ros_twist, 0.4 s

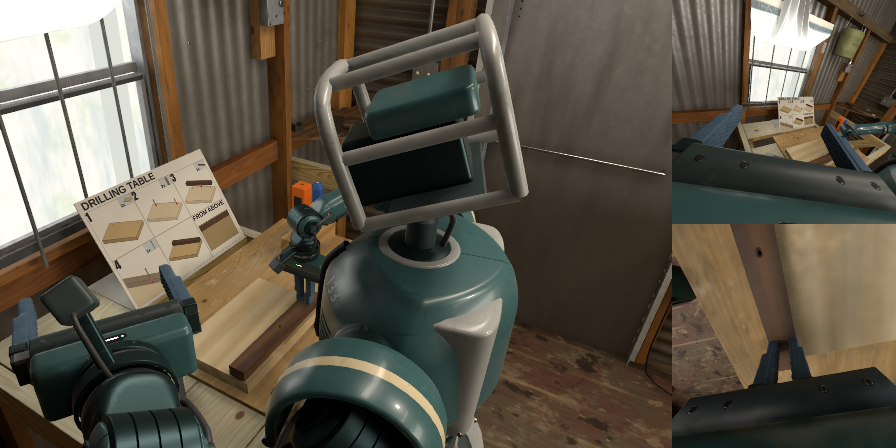R 312 -338 956, 0 0 -100, 98 -20 0, 15. L 291 251 1404, 73 -68 -7, -68 -73 -1, 110. Base. Camera -22 541 1702, 25 -83 -50, -95 -30 3

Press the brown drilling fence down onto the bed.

right_twist: {linear: {x: 0.026, y: 0.127, z: 0.026}, angular: {x: 0.01, y: 0.01, z: -0.50}}
right_gripper: {position: 0.016}
left_twist: {linear: {x: 0.000, y: 0.000, z: 0.000}, angular: {x: 0.00, y: 0.00, z: 0.00}}
left_gripper: {position: 0.110}
cmd_vel: {linear: {x: 0.000, y: 0.000}, angular: {z: 0.000}}
